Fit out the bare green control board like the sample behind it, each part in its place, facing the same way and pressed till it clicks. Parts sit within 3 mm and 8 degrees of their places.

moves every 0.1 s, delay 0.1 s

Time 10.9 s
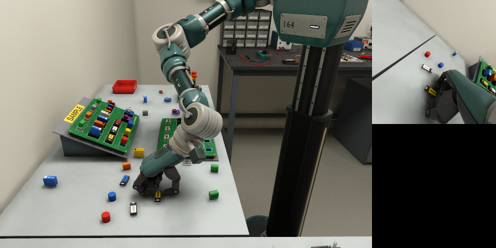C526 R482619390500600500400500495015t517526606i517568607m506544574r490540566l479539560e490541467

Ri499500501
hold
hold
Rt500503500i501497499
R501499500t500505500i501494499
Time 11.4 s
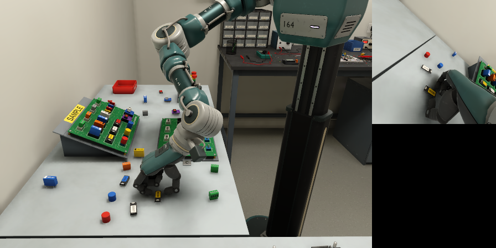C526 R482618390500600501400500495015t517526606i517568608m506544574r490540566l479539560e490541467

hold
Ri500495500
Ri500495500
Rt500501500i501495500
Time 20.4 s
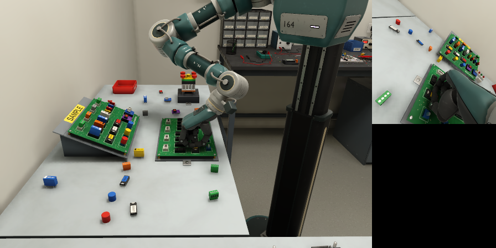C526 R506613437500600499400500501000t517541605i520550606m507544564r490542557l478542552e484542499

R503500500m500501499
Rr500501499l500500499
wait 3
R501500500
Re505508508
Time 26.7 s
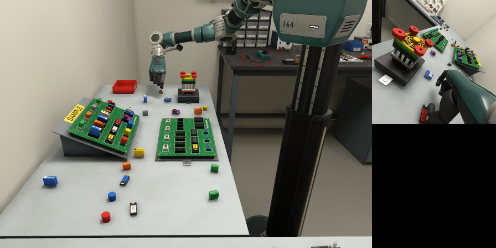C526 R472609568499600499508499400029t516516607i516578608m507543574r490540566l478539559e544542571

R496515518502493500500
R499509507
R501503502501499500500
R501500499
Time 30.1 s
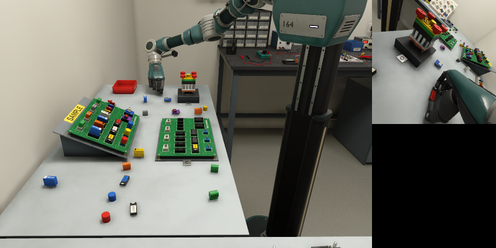C526 R469618576500600500518500402021t517522607i517571608m507543574r490540566l478539559e530541567

Rt500498500i500499500
Rt500501499i500497499m500500499
Rt500503498i500497498m500500497r500500497l501501498
Rt500503499
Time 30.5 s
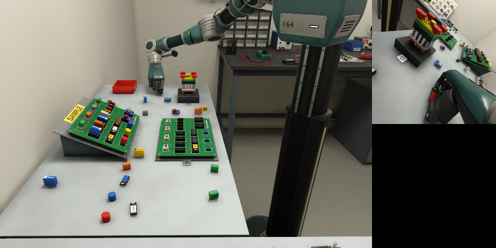C526 R469618575500600500518500402020t516521607i517568608m507543574r490540566l478539559e530541567

R501496498t500504499i501494498m500500497r500500497l501500497
R501490498m500500497r500500497l500500498
R502483496m500500497l500500498
R503477493m500500497r500500497l500500498
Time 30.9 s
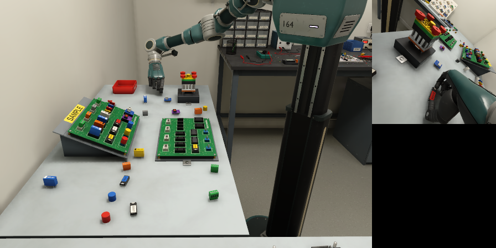C526 R469616575500600500518500402019t517522607i517569608m507544570r490540562l479539556e531540568

R507475483
R510476470500501500500m500500497r500501497l500501498
R515483458500502500500e529501507
R517491450500503500500m500500497l500501498e528504504
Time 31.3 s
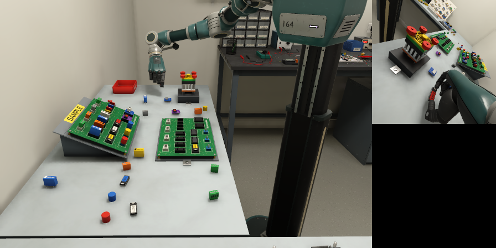C526 R471607569500600500518500402019t517522607i517569608m507544567r491541559l479540554e539539572

R518497446m500501498r499501498
R518499445499502500500
R518500445499503500500
R518501445499503500500
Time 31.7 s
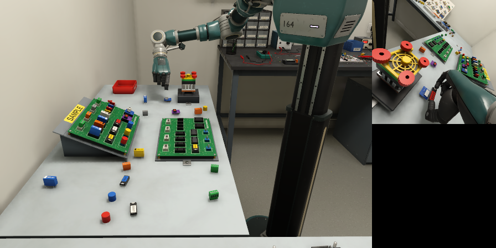C526 R478604548499600501515501401019t517522607i517569608m507544564r490542556l478541552e551541573

R518500445500503500500e511507497
R518500445e508506497
R518500445499502500500m500501499r500501500l500501499e506507496
R517500445499503500500
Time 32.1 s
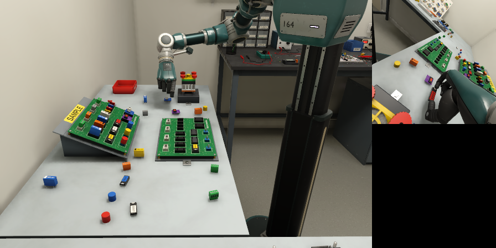C526 R486605526500600501511501401019t517522607i517569608m507545564r490542556l478541552e557544571

R518500445
R518499445500502500500
R518499445499503500500
R518500446499503500500
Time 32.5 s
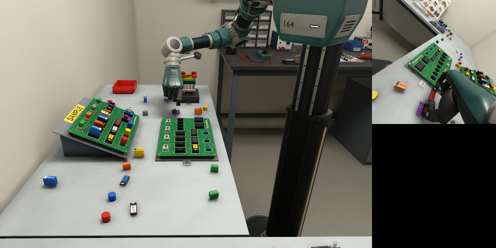C526 R493605504500600501508501400020t517522607i517569608m507546563r490543556l478542551e556548569

R518500445499503500500
R518500445
R518500447500502500500e488523480
R517500450500502500500e490525477
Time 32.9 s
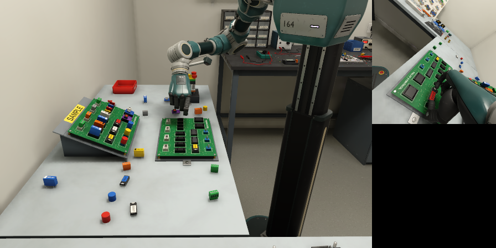C526 R500605481500600500504500400020t517522607i517569608m507546563r490543556l478542551e552554564

R514503459500502500500
R510510471
R506514484499501500500
R503514493
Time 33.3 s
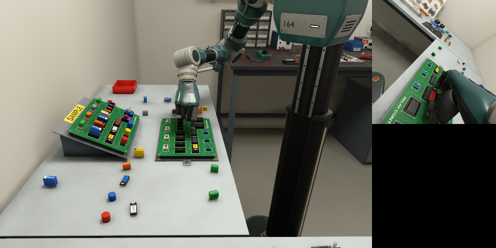C526 R505607464500600501502501400020t517522607i517569608m507546563r490543556l478542551e548563555

R502510499
hold
R501502500
hold
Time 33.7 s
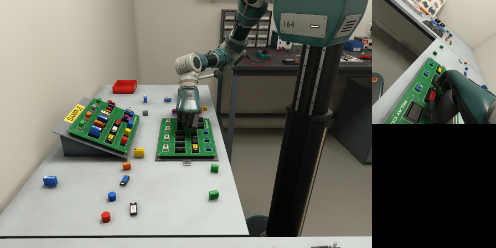C526 R506611463500600500501500400020t517522607i517569608m507546563r490543556l478542551e549565554

hold
hold
hold
R501499500
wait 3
R500501499
R499503498
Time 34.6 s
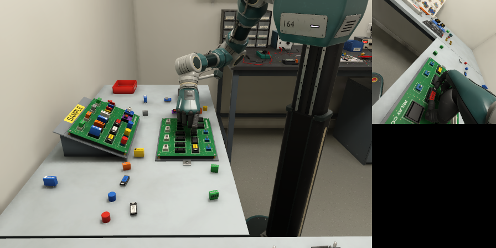C526 R506611463500600500501500400020t517522607i517569608m507546563r490543556l478542551e550565554

R499504498
R500503499
R502503500
R502504500
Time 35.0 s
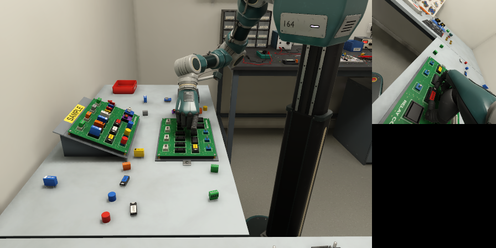C526 R505612463500600500501500400020t517522607i517569608m507546563r490543556l478542551e549565553

hold
hold
R503502500
R504501501
hold
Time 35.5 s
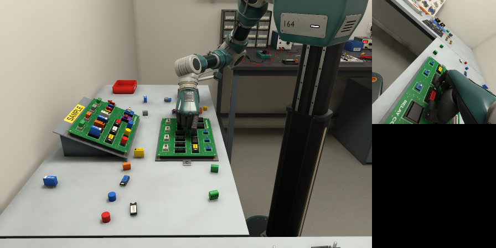C526 R505612463500600500501500400020t517523607i517569608m507546563r490543556l478542551e549565553

hold
R501499499
R500499499
R499500500
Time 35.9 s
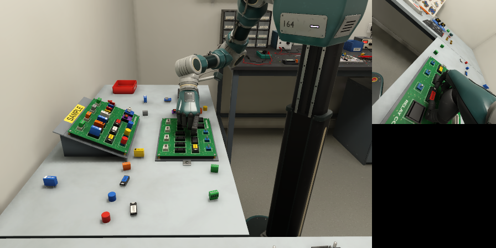C526 R506612463500600500501500400019t516523607i517569608m507546563r490543556l478542551e550565554

R500500500
R501501500
R502502499
hold
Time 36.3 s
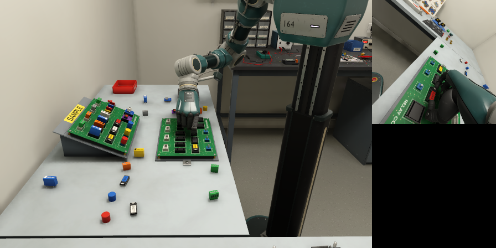C526 R506613463500600500501500400019t517523607i517569608m507546563r490543556l478542551e550565554

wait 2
Rt499502499i500497499
Rt500501500i500499500
Rt500499500i500501500
Rt500498500i500502500
Rt500497500i500503500
Rt500496500i500503500
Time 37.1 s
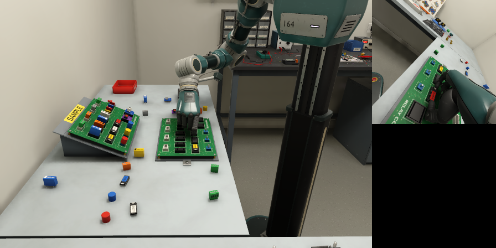C526 R506613463500600500501500400022t517521607i517570608m507546563r490543556l478542551e550565554

Ri499505500m500499504r500499502l500499503
Rm500498507r500498506
Rt499499500m500498507r500500505l501498506
Rm500500506r500499503l501499503
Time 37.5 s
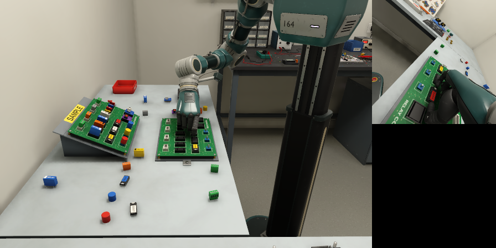C526 R506613463500600500501500400027t517518607i516576608m507544568r490541560l478541554e550565553

R501499500m500500504r500500502l500500503
R501497500m500500503r500500502l500500502
R501495500r500500502
R500494499r500500502l501500501
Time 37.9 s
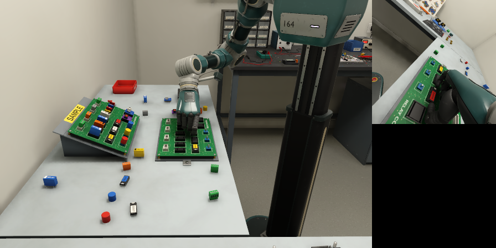C526 R506612463500600500501500400027t516517607i516576608m507543573r490541563l478540558e550565554

R500495499l501500501
Rr500500502
Rr500499501l500499501
Rr500499501
hold
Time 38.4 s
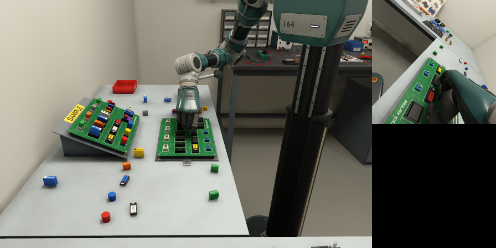C526 R506611463500600500501500400027t516517607i516576608m507543574r490540566l478539559e549565554

Rt501506500i501495500
hold
Ri501495500
Ri500495500
Ri500495500
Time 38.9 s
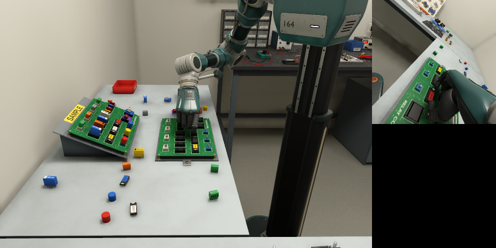C526 R506611463500600500501500400019t517523607i517570608m507543574r490540566l478539559e549565554

Rt500501500i500495500
Rt501503499i501495500
Rt501504499i501495500
Rt501504500i501495500
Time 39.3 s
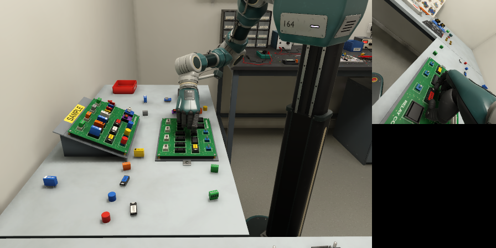C526 R506611463500600500501500400013t517526606i518564608m507543574r490540566l478539559e549565554

Rt500504500i500495500
Rt500504500i500495500
Rt500504500i501495500
Rt500504500i501495500
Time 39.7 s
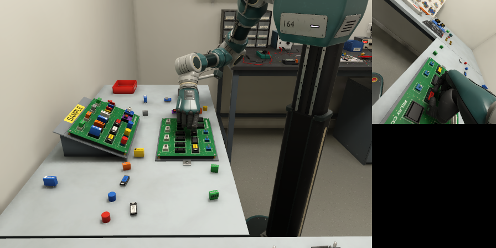C526 R506611463500600500501500400004t518531606i518557608m507543574r490540566l478539559e549565554

Rt500504500i501495500
Rt500504500i500496500
Rt500504500
Rt500504500
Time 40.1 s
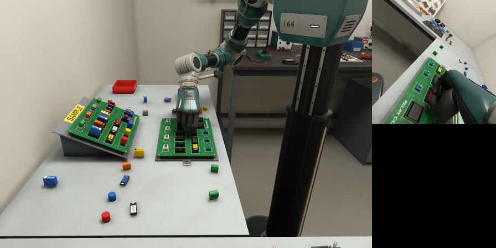C526 R506611463500600500501500400000t518536607i519552608m507543574r490540566l478539559e549565554

Rt500504500
R501501499t500504500
R501504498t500505499
R501507498t500504497i501496497r500500499
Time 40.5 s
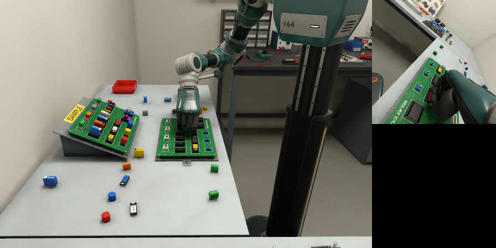C526 R506611463500600500501500400000t518540607i519552609m507543574r490540566l478539559e549565554

R501508499t500502498i501496498m500500497r500500497l501501498
R502510500l501500497
R502512501t501507496i501493496m500500497r500500497
R502515501t502513493i502489493m500500497r500500497l500500498
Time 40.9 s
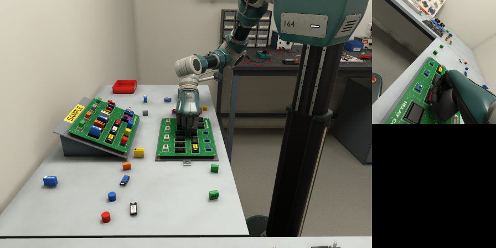C526 R505613462499600499501499400000t518540605i520551606m507543571r490540563l479539557e549565553

R502516501t502515492i502487492m500500497r500500497l500500498e507505497
R503516502502500500500m500500497r500500497l501501498e507504497
Rm500500497r500501497l501501498
R503514502m500500497l500501498
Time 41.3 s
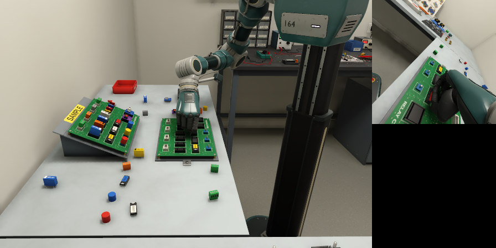C526 R505613462499600498501498400000t517540604i520550605m507543567r490540560l479540554e550566552

R503509502502500499500m500500497r500501498l500500498
R503505502m500501498r500501498l500501498
R502502501m500501498
R502501501r499501499l500501499
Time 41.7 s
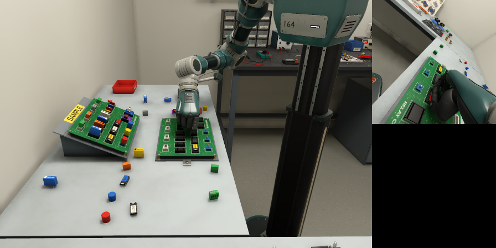C526 R505613462500600499500499400000t517541605i520551606m507544564r490541557l479541552e550566553

R502501501m500501499r499501499
Rr500501499
Rr500501499
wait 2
R501500499
hold
Rt503513491i503487491
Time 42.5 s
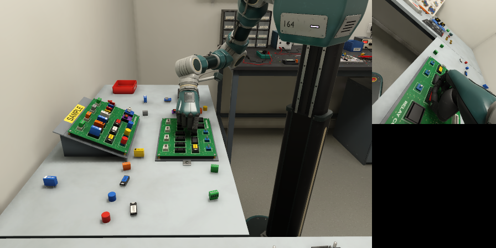C526 R506613462499600500501500400000t517541606i520551607m507545563r490543556l478542551e550566553

R501500500i503488491
Rt502512491
Rt502511491i503489492l500501499
Rt502506495i502494496m500501497r500501498l500501498e492493507
Rt501502498i501498499e481484514
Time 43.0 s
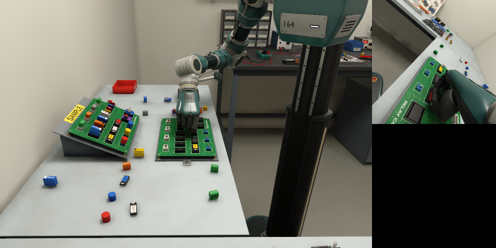C526 R506613463499600500501500400000t517540605i519550606m507545562r490543556l478542550e550566553

Rt500499500i500502501m500500499e472477518
Rt500499500m500499503r500499502l501499502e470474517
Ri500501500m500498505r500499504l501498504e470474514
Rt500500499m500499505r500499504e470474511
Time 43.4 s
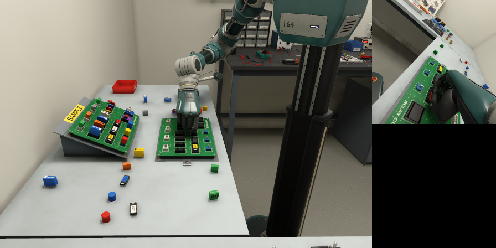C526 R506613463499600500501500400000t517539605i520552607m507545562r490543555l478542550e540558559

Rt501507496i502494496m500499504r500499503l500499503e474477508
Rt502512492i503489492m500500501r500500501l500500501
Rt502512493m500500498r500501498l500501499
Rt501506496i499494496m500500497l500501498
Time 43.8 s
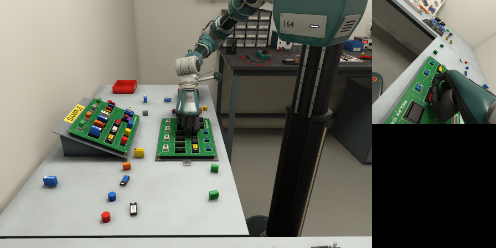C526 R505613462499600500501500400000t517541604i520550606m507544566r490542559l478541554e531550562

Rt501501499i501498499m500500497r499501497l500501498
Rt501497501i500502501m500500497l500501498
R501499499m500501499
R501494499t500493502i499507502m500500503r500499502l500500501
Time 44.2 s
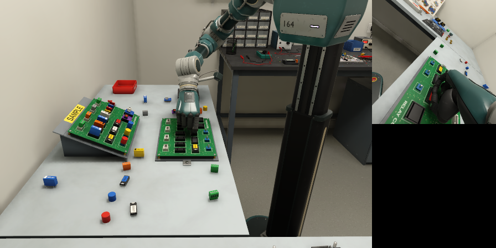C526 R505613462499600500501500400000t517539604i520552606m507544562r490543556l478542551e531550562

R499489496500502500500t500488503i498515502m500499509r500498506l501499504
R496486488500506500500t500487501i498517501m500499507r501496507l501497508
R491486477500510500500i498511500m499500506r500499507l501498506
R486490465500516500500m499500505r500500504
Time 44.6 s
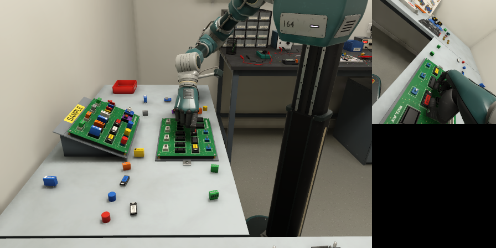C526 R504608460500600500495500400015t517526606i518568608m507543570r490540562l479540557e530551561

R482495456500520500500t500499500r500500502l500500502
R480499451500522501500i500499499m500500502r500500501
R480500449500523501500t500501500r500500501
R480500449500523501500i500499500
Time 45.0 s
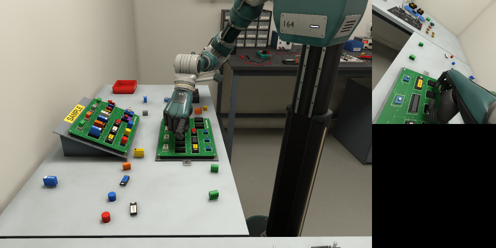C526 R496607442500600500468500405017t517524606i517569608m506543574r490540566l478539560e531567544

R480499449500523500500
R480499450500524500500t500501500i500499500
R480499450500524501500
R480500451500523501500
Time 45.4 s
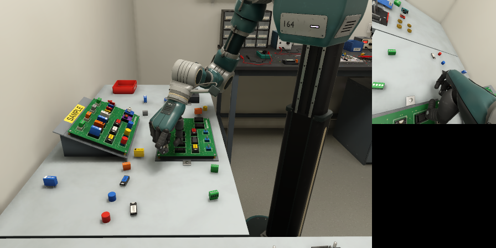C526 R487606421500600500438500422016t517525606i517568608m506543574r490540566l478539560e533580517

R480500450500523501500e494502438
R480500450500523501500e480492445
R480500451500523501500e469484450
R480503451500523501500e467478450
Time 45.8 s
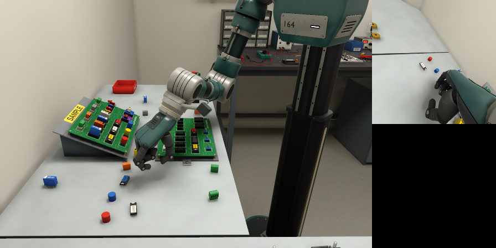C526 R478607400500600500416500446015t517525606i517568608m506543574r490540566l478539560e530582491

R481508453500523501500e471474449
R483514458500521501500e482475451
R486518467500516500500
R493517480500510500500
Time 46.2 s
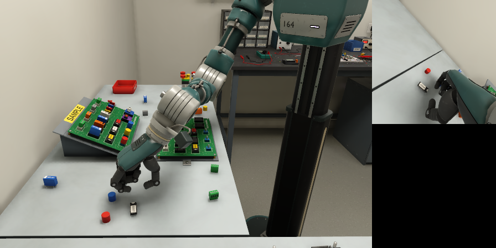C526 R470611382499600501404499474015t517525606i517568608m506543574r490540566l478539560e519572471

R498512491499505500500
R500507498499502501500
hold
hold
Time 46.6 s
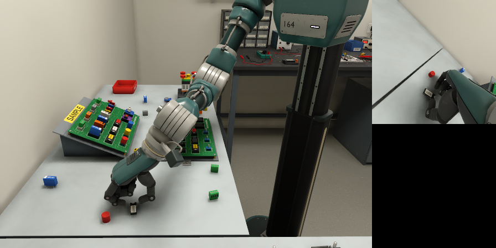C526 R468615378499600501402499480015t517525606i517568608m506543574r490540566l478539560e520569463

hold
R502499500
R502499500
R502501500
R502505500500501500500
R502507499
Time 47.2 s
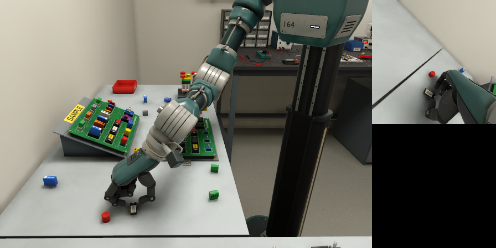C526 R468616378499600500402499480015t517525606i517568608m506543574r490540566l478539560e520569463

R502508500
R501506500
R501505500
R501502500
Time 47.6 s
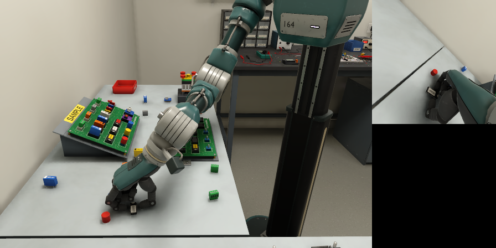C526 R469619378499600500402499481015t517525606i517568607m506543574r490540566l478539560e521569463

hold
hold
R502498500
R502496500
R501496500
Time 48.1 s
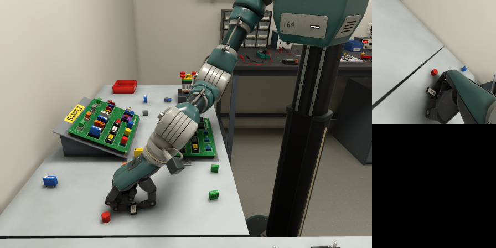C526 R469619378499600500402499481015t517525606i517568607m506543574r490540566l478539560e521569462

hold
hold
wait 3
R502499501
hold
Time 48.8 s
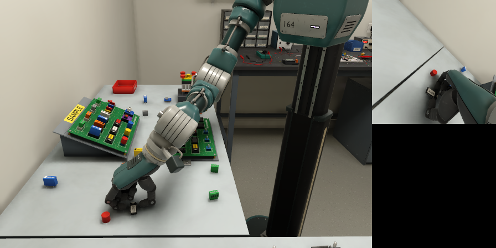C526 R469618378499600500402499481015t517525606i517568607m506543574r490540566l478539560e521569462

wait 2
Rt500502500i500498500
Rt500504500i500495500
Rt500504500
Rt500503500i500495500
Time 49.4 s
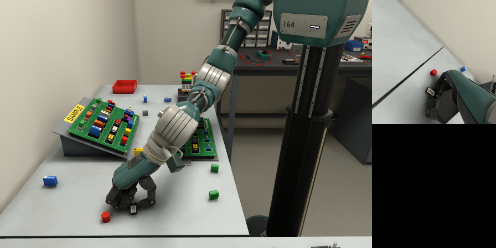C526 R469618378499600500402499481012t517527606i517566608m506543574r490540566l478539560e521569463

Rt500502500i500495500
Rt500502500i501495500
Rt500503500i501495500
Rt500503500i501495500
